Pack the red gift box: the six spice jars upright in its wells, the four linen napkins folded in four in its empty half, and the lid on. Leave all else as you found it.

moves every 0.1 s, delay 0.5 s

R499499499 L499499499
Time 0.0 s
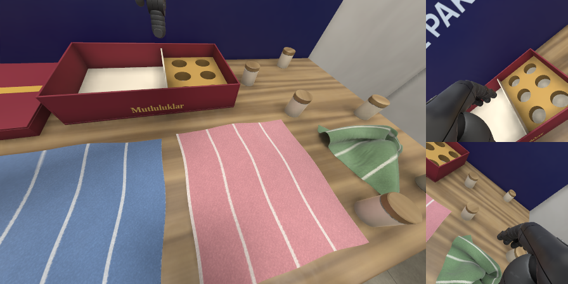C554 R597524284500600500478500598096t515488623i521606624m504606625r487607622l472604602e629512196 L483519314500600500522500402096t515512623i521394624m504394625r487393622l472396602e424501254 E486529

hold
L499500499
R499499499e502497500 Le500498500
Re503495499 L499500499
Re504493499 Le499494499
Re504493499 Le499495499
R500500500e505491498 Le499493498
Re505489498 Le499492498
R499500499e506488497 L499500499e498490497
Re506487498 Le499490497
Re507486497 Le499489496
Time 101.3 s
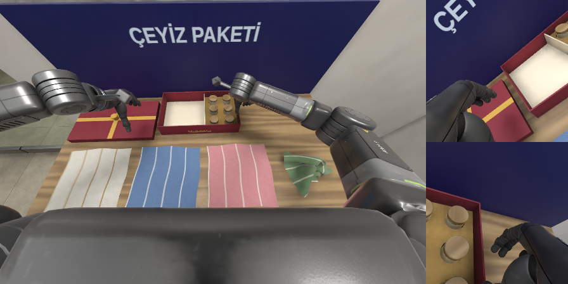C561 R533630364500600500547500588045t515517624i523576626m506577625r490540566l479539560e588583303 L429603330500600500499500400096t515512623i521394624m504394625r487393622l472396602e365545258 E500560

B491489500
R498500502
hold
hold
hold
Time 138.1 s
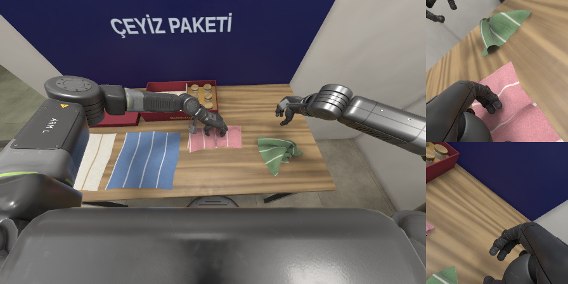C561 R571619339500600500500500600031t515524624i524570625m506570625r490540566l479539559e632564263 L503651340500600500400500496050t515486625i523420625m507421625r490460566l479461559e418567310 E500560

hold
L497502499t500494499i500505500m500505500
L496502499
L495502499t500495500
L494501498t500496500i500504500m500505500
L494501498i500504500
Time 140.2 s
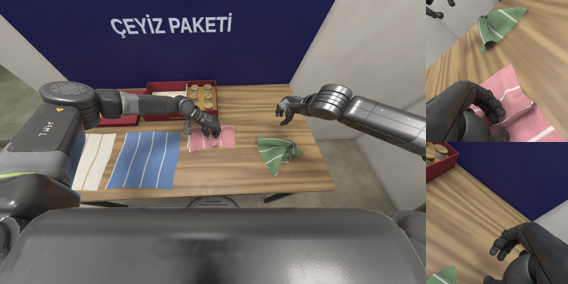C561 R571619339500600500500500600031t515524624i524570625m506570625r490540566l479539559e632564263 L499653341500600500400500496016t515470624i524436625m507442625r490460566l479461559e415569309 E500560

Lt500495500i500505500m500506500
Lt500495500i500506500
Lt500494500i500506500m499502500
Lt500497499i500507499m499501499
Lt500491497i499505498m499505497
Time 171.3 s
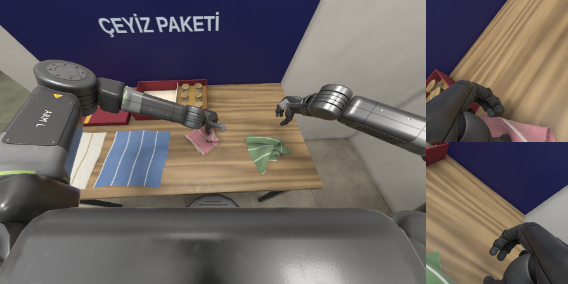C561 R571619339500600500500500600031t515524624i524570625m506570625r490540566l479539559e632564263 L498645346500600500458500409031t515476624i524430625m506429626r490460566l478461560e419557312 E500560

L484480498500499500500e485484494
L474481497500497500500e477484490
L467481496500497500500e473484487
L464483495500497500500e469484484
L463483495500497500500
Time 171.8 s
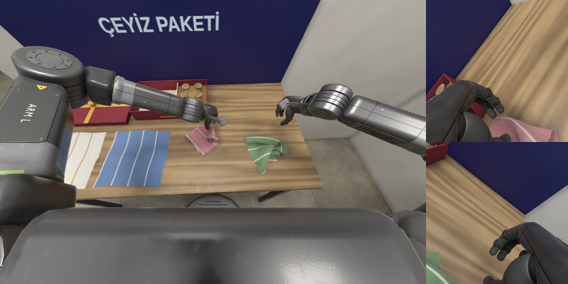C561 R571618339500600500500500600031t515524624i524570625m506570625r490540566l479539559e632564263 L498637346500600500458500409031t515476624i524430625m506429626r490460566l478461560e418552312 E500560

L464482496500497500500
L468486496500497500500
L474488497500498500500
L483492497
hold
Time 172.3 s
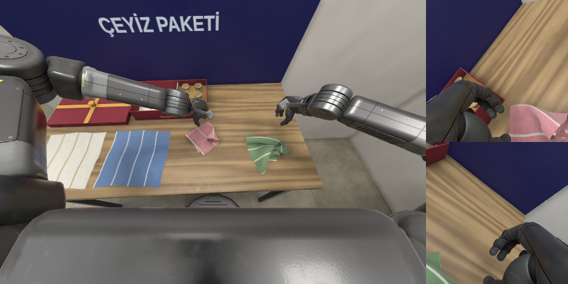C561 R571619339500600500500500600031t515524624i524570625m506570625r490540566l479539559e632564263 L485628345500600500462500408031t515476624i524430625m506429626r490460566l478461560e406544306 E500560

hold
L500499500500499500500
hold
hold
hold
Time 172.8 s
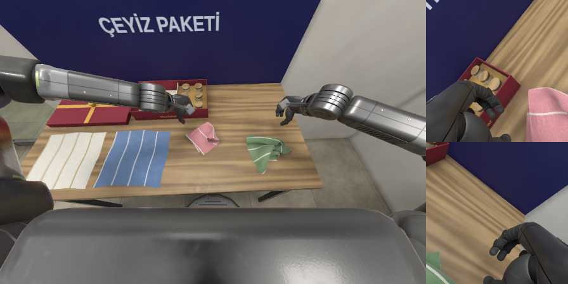C561 R571618339500600500500500600031t515524624i524570625m506570625r490540566l479539559e632564263 L471622343500600501466501406031t515476624i524430625m506429626r490460566l478461560e394540298 E500560

Lt499504501i499495502m500504498
Lt499515502i497483503m499517486
Lt500527501i496474501m499524469
Lt500530498i493474497m500521456
Lt501521496i494482495m501510468
Li496491497
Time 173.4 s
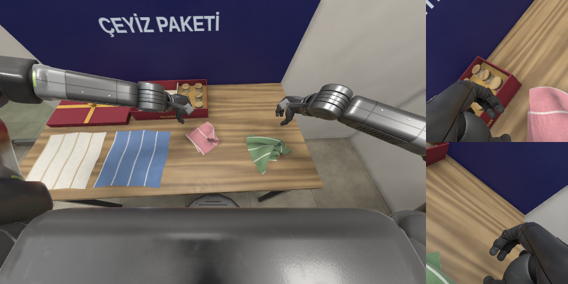C561 R571619339500600500500500600031t515524624i524570625m506570625r490540566l479539559e632564263 L471621343500600500467500406032t515476624i524430625m506430626r490460566l478461560e394540297 E500560

Lm501500494
Lm500499496
hold
Rt500497502i499505502m499496498 Lm500500499
Rt500486503i497517503m499484487
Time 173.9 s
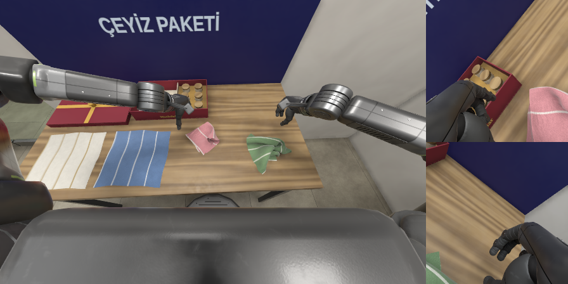C561 R571619339500600500500500600031t515524624i524570625m506570625r490540566l479539559e632564263 L471621343500600500467500406067t515510624i516398625m506457579r490460566l478461560e394540297 E500560

Rt500474501i495527501m499474467
Rt500470498i495529497m500481462
Rt500478496i494519495m501492470
Rm501499482
Rm501499491
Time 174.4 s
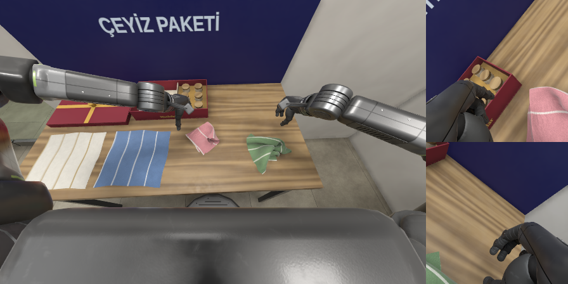C561 R571619339500600500500500600033t515522625i524573626m506567624r490540566l479539559e632564263 L471621343500600500467500406071t515512623i515394624m506456574r490460566l478461560e394540297 E500560

Ri499503499m500500495
Lt500492502i500502501
L502501501500502500500t500486502i500507502
L505502502500505500500t500484501i500511501
L510504504500507500500t500488500i500512501e510496507
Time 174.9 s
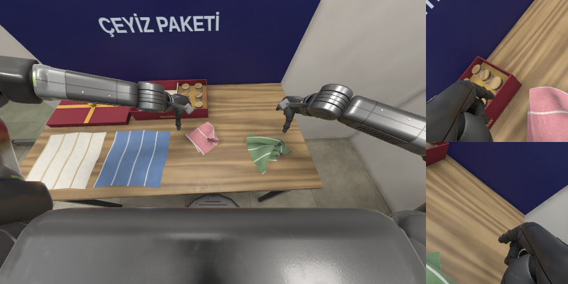C561 R571619339500600500500500600069t515489623i516602625m506544578r490540566l479539559e632564263 L471621343500600500467500406071t515512623i515394624m506457574r490460566l478461560e394540297 E500560

L513505506500509500500t499490500i499511500e511497508
L514506507500510500500t499488500i499511500
L514506507500511500500t500487500i500511500
L514505507500511500500t500495500i500510500
L514506507500511500500t500498500i500510500
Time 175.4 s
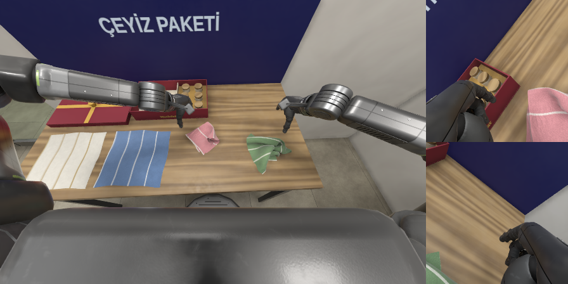C561 R571619339500600500500500600071t515488623i515605624m506544574r490540566l479539559e632564263 L472622344500600500462500407051t516497625i516404626m506457574r490460566l478461560e394540298 E500560

L515507507500511499500t500498500i500505500
L515506507500510499500i500504500
L514506507501510500500t500501500
L514506506501511500500t501496499i501507499m500500499r500500499l500500499e511505507
L513508506500511500500t500498500i500501500m500499500r499500500l501500500e511509507
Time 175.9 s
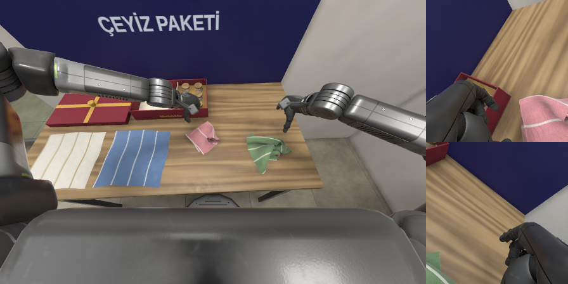C561 R571618339500600500500500600071t515488623i515605624m506544574r490540566l479539559e632564263 L480625348500600500446500416029t515483625i515421626m506457574r490460566l478461560e400539302 E500560

L512508506500510499500m500499500r500500501e510509506
L511510506500507499500m500500501r500500501e510512506
L510512505500504500500e510516506
L509514504500503500500e511515506
L508514504e511511505
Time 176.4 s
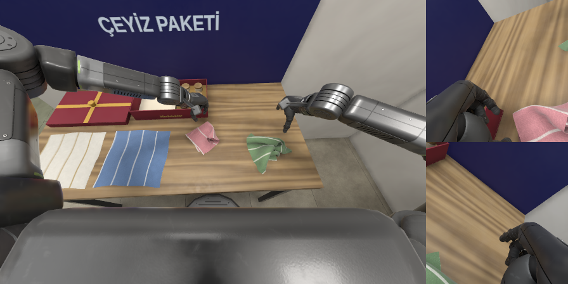C561 R571618339500600500500500600071t515488623i515605624m506544574r490540566l479539559e632564263 L487629352500600500432500427022t515480624i515429625m506457574r490460566l478461559e408541307 E500560

L505514503501502500500
L504514502
L502512501
L501509500
L500507500
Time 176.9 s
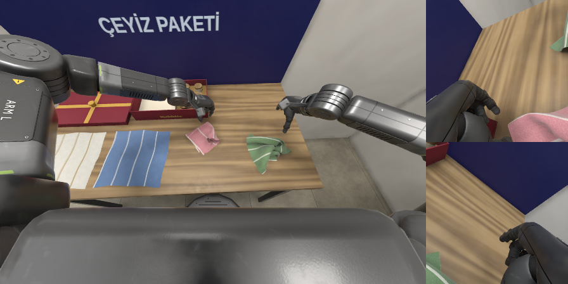C561 R571619339500600500500500600071t515488623i515605624m506544574r490540566l479539559e632564263 L493636355500600500425500434023t515480625i515427626m506456575r490460566l479461560e413547310 E500560

L499508499
L499508499
L499508499
L499506500
L499504499
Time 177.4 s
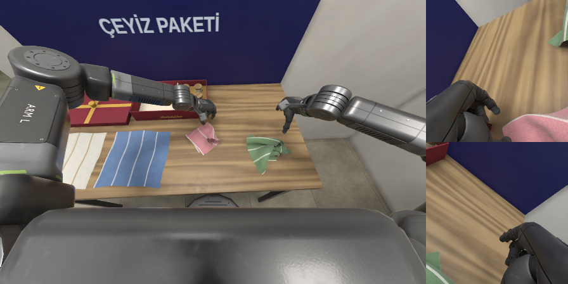C561 R571619339500600500500500600071t515488623i515605624m506544574r490540566l479539559e632564263 L495643356500600500424500435023t515480625i515427626m506456575r490460566l479461560e417552311 E500560

L499502499
L499500499
hold
hold
hold
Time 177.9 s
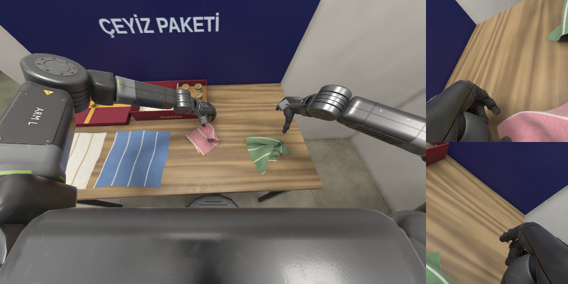C561 R571619339500600500500500600071t515488623i515605624m506544574r490540566l479539559e632564263 L495647356500600500424500435023t515480625i515427626m506456575r490460566l479461560e417556311 E500560

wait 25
L499501499
L499502499
L499504499
L500505499
L500506499
L499505499
L499505499
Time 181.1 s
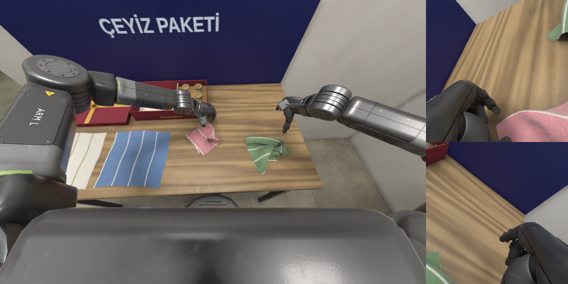C561 R571619339500600500500500600071t515488623i515605624m506544574r490540566l479539559e632564263 L495648356500600500424500435023t515480625i515427626m506456575r490460566l479461560e417556311 E500560

L499505499
L499505499
L499503500
hold
hold
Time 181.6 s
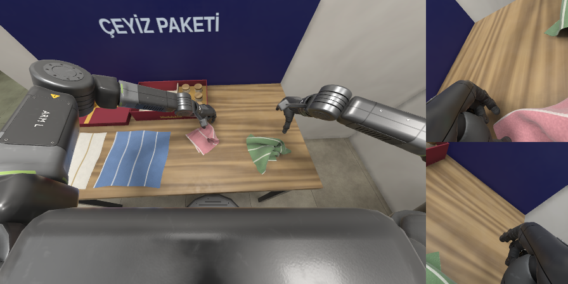C561 R571619339500600500500500600071t515488623i515605624m506544574r490540566l479539559e632564263 L495651356500600500424500435023t515480625i515427626m506456575r490460566l479461560e418559311 E500560

hold
Lt500494500i500506500
hold
Lt500494500i500506500
Lt500495500i500507500
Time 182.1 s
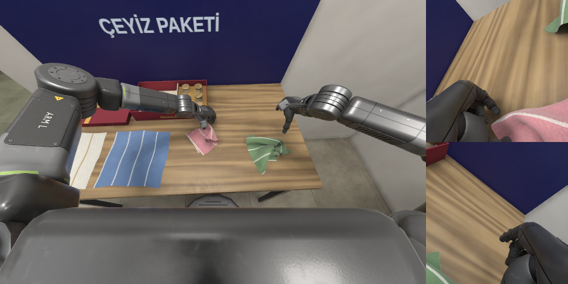C561 R571619339500600500500500600071t515488623i515605624m506544574r490540566l479539559e632564263 L495653356500600500424500435023t515480625i515427626m506456575r490460566l479461560e418560311 E500560

Lt500495500i500506500
Lt500495500i500507500
Lt500495500i501507500
Lt500495500i501507500
Lt500495500i501507500
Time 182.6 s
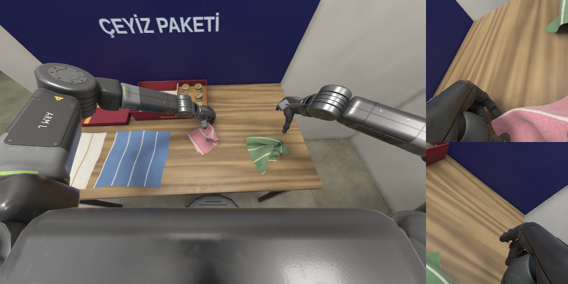C561 R571619339500600500500500600071t515488623i515605624m506544574r490540566l479539559e632564263 L495653356500600500424500435014t515474625i515433626m506456575r490460566l479461560e418560311 E500560

Lt500494500i501508499
Lt500494499i501508498
Lt500493500i501508498
Lt500493499i500503499
Lt501492497i502509497m500500499r500500499
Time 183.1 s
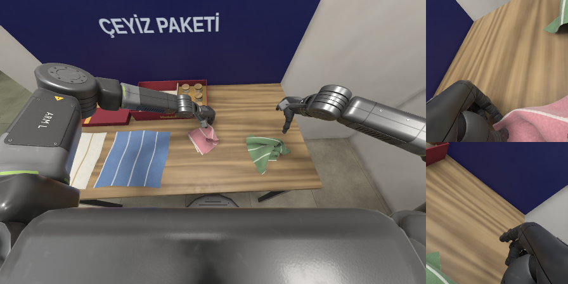C561 R571619339500600500500500600071t515488623i515605624m506544574r490540566l479539559e632564263 L495653356500600500424500435002t515467625i516443626m506456575r490460566l479461560e418560311 E500560

Lt502484494i503517494m500500497r500500497l500500498
Lt502477491i504523490l500500497
Lt502475491i504523490m500500497r500500497
Lm500500497r500500497l501500497
Lm500500497r500500497
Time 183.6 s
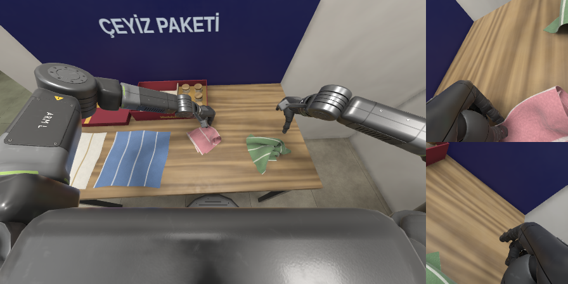C561 R571619339500600500500500600071t515488623i515605624m506544574r490540566l479539559e632564263 L495653356500600500424500435000t515463626i516446626m506456575r490460566l479461560e418560311 E500560

Lm500500497r500500497l501499498
Lm500500497r500500497l500500498
Lm500500497l500500498
Lm500500497r500499497l500500498
Lm500500497l500499498
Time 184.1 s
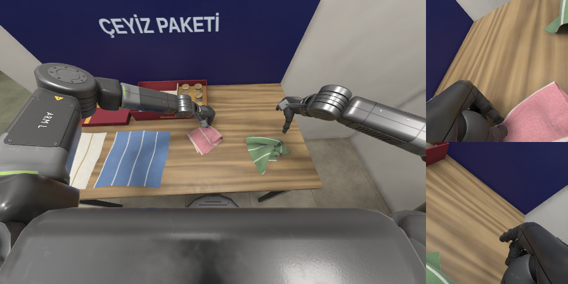C561 R571619339500600500500500600071t515488623i515605624m506544574r490540566l479539559e632564263 L495653356500600500424500435000t515463625i517448626m506456570r490460562l479461556e418560311 E500560

hold
Lm500499498r499499499l500499499
Ll500499499
Lr500499499
Lr500498499
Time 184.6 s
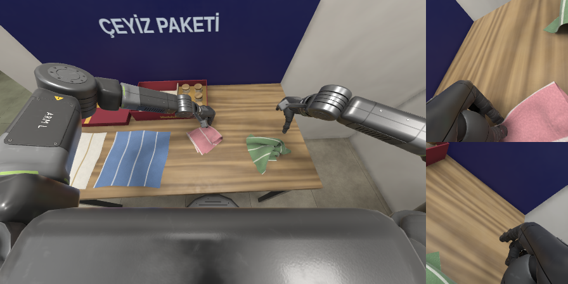C561 R571619339500600500500500600071t515488623i515605624m506544574r490540566l479539559e632564263 L495653356500600500424500435000t515463625i517448626m506456565r490460558l479460553e418560311 E500560

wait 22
R494500499500501501500t501511502i500495502 L497499499499499499500
R488502498501503503500t501516502i500490502 L495499498499497498500
R480504497501505505500t500516501i500489501 L491499498498495497500
R476505497501506507500t500512500i500488500 L489499498497493497500
R473505497501507508500t500511500i500490500 L488498499497493497500
R472506497502507508500t500513500i500489500 L489498499497493497500
R472506497502507507500t500507500i500489500 L488498498496492495500
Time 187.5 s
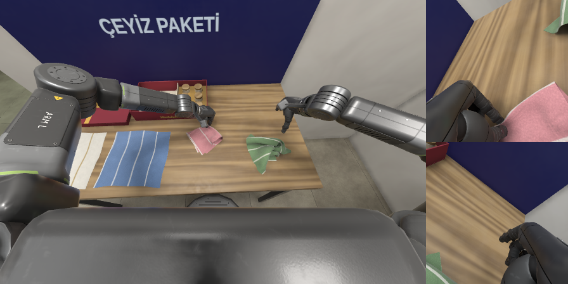C561 R569620339498600501502499600060t515497624i515600625m506544574r490540566l479539559e631565264 L494653356501600499425500434000t515463625i517448626m506455563r490457556l478459551e417561311 E500560

R473506496501507507500i500490500 L487498498495491494500
R473505496501507508500t500502500i500495500 L486498498496490493500
R473506496501507508500i500496500 L486498498496490493500
R473506496502507508500t500499500i500499500 L486500496495490493500
R473506496502507507500t500504499i500493499m500500499r500500499e487515513 L486499497495491492500e486502492
